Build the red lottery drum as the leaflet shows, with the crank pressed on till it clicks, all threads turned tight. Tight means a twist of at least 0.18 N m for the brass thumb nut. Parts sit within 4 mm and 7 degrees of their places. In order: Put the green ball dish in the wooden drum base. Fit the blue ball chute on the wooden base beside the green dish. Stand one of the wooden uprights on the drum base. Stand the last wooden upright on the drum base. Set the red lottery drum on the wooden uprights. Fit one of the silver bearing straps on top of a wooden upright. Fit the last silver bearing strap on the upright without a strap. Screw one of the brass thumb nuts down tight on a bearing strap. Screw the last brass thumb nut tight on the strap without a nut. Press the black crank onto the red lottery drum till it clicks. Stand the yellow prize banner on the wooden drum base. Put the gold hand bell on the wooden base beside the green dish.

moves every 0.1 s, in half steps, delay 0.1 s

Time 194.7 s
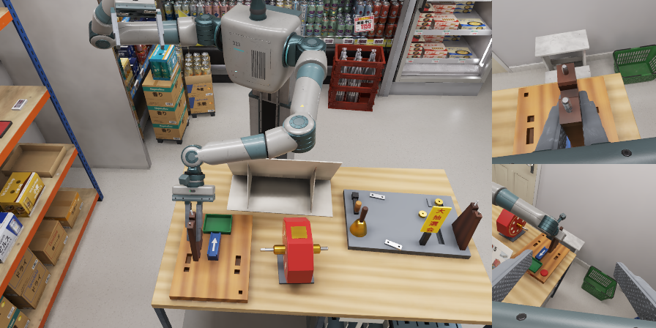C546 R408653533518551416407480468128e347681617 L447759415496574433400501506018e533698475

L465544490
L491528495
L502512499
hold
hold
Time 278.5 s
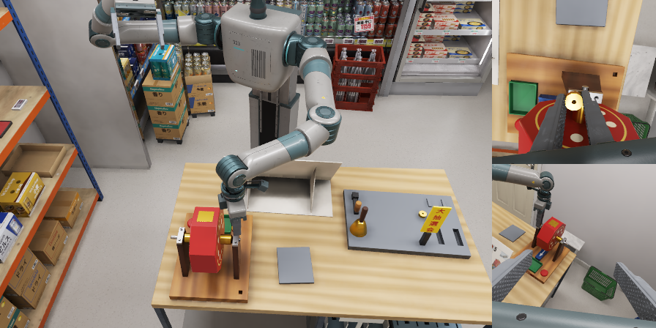C546 R408653533518551416407480468128e346680618 L484750420499600500520500402025e552687472

L503504503
L503506503
L501506502
L501506502
L501504502
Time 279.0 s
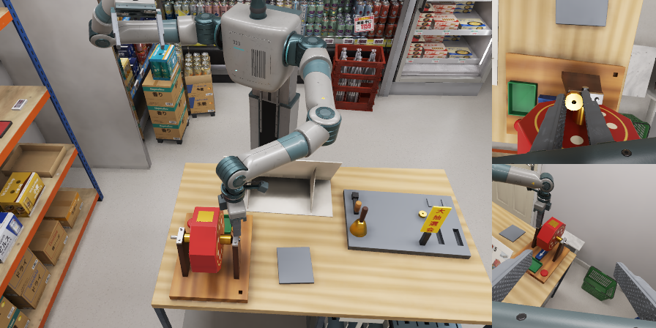C546 R409653533518551416407480468128e346680618 L484751420499600500520500402025e552688472

L503504503
hold
L501506502
L501508502
hold
L503506500
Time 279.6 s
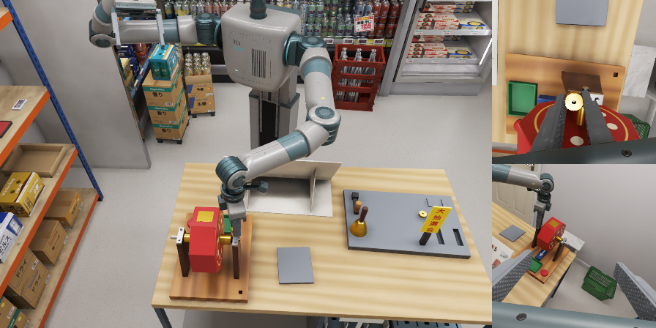C546 R409653533518551416407480468128e346680618 L483752420499600500520500402025e552688472

L504504502
hold
L503498500
hold
hold
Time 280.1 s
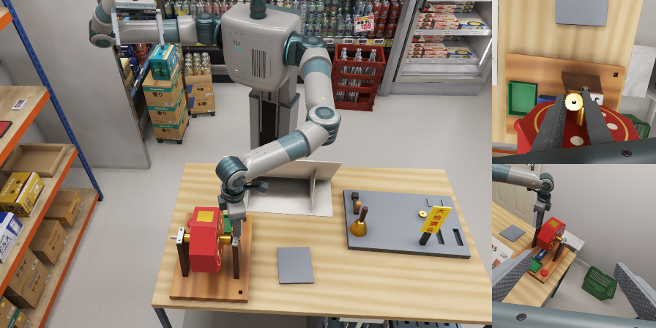C546 R408653533518551416407480468128e346680618 L483751420499600500520500402025e552688472

hold
hold
L501500502500508500500
L501500502500546500500
L501500502498588501500
L503498500498620501500
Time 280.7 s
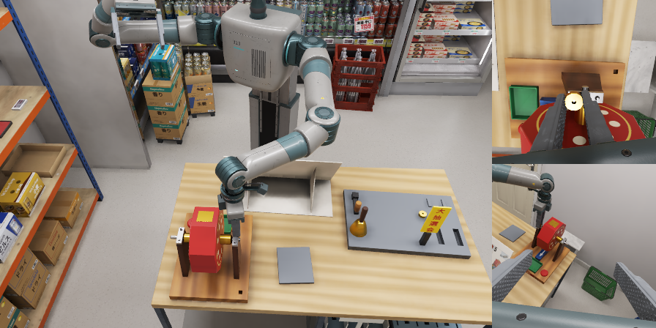C546 R409653533518551416407480468128e346680618 L483751420499600500506500400025e552688472

L503498500498632501500
L501498502497636500500
L501498502497636500500
L501498502497636500500
L501498502497636500500
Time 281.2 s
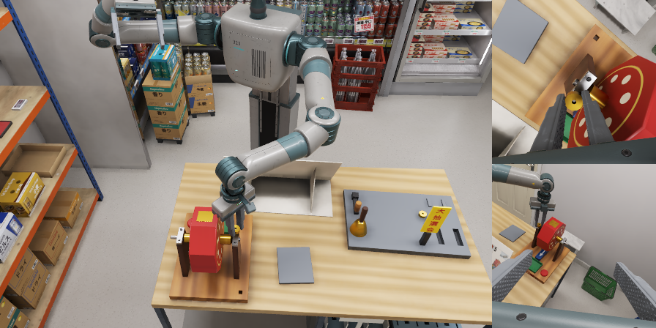C546 R408653533518551416407480468128e346680618 L483752420499600500420499439025e552688472

L503498500497638500500
L503498500497636500500
L504498502497636500500
L503498500497636500500
L501498502497636500500
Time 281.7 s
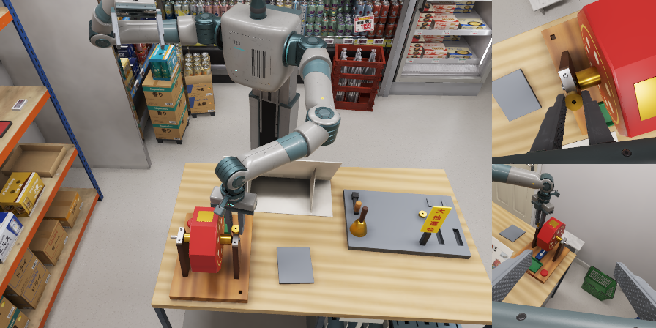C546 R408653533518551416407480468128e346680618 L483752420499600500411499545025e552688472

L501498502497636500500
L501498502497636500500
L504498502497638500500
L504498502497638500500
L503498500497636500500
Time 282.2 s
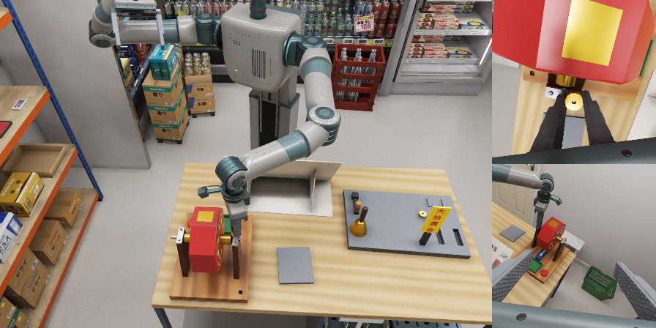C546 R408653533518551416407480468128e346680618 L483752420499600500492500600025e552688472

L503498500497636500500
L501498502497636500500
L503498500497636500500
L503498500497636500500
L503498500497638500500
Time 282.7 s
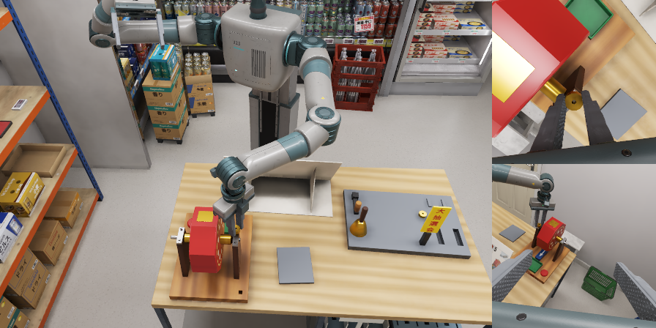C546 R408653533518551416407480468128e346680618 L483752420499600500574501567025e552688472

L503498500497638500500
L501498502497636500500
L501498502497636500500
L501498502497636500500
L503498500498630501510
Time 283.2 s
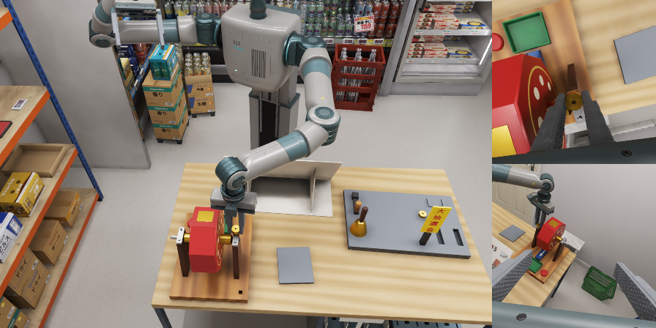C546 R408653533518551416407480468128e346680618 L483752420500600500596501472025e552688472

L503498500498592501500
L501498502498548501500
hold
L501498502500496500500
L503498503500456500500
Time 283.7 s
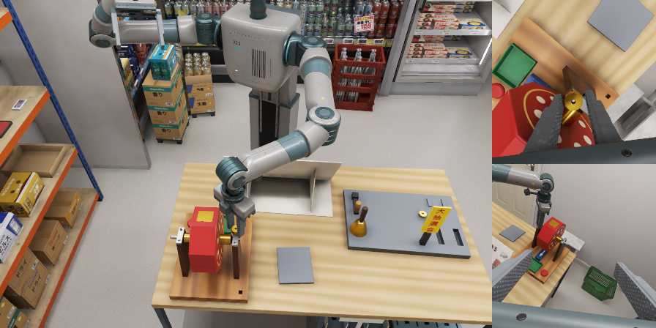C546 R409653533518551416407480468128e346680618 L483752420499600500570501429035e552688472

L503498503500412500500
L503498503500380500500
L501498502500368500500
L501498502501364502500
L501498502501364502500
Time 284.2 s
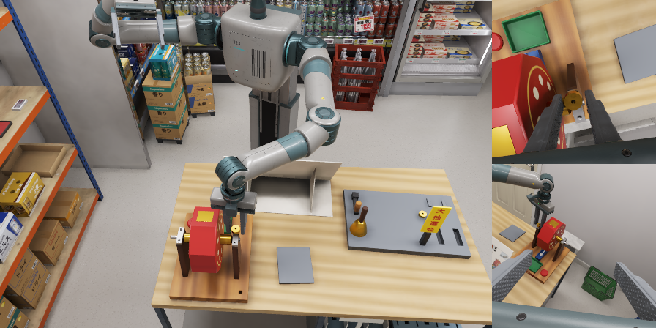C546 R409653533518551416407480468128e346680618 L483752420499600500600501502035e552688472

L503498503501364502500e493496501
L503498503500364500500
L503498503500364500500
L503498503501364502500
L501498502501364502500
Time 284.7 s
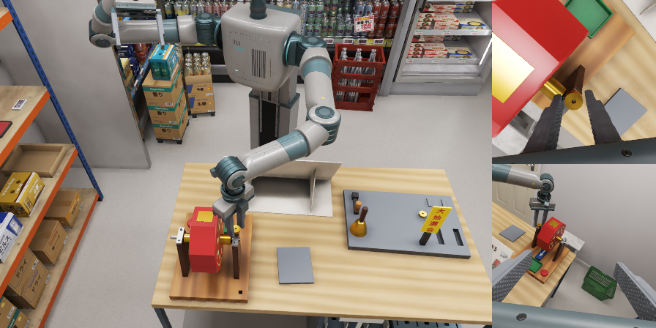C546 R409653533518551416407480468128e346680618 L483752420500600499559501580035e552687472

L503498500501364502500
L501498502501364502500
L503498503500364500500
L503498503500364500500
L503498503500364500500
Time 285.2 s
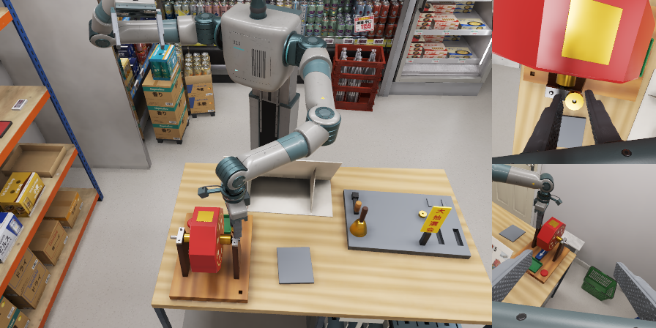C546 R408653533518551416407480468128e346680618 L483752420499600500463500593035e552688472

L501498502501364502500
L501498502501364502500
L503498500501364502500
L503498503500364500500
L503498503500364500500
